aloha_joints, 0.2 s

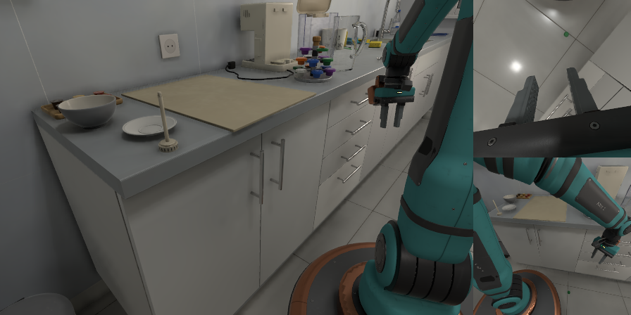R joints 69 2 122 -4 65 -20, 230 -485 736, -12 13 -98, 74 68 0, 37. Camera 109 511 1085, 55 -69 -47, -79 -61 -3
[1.209, 0.043, 2.133, -0.068, 1.131, -0.347, 0.34]

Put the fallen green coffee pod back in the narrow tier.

[1.199, 0.147, 2.212, -0.060, 1.005, -0.185, 0.34]
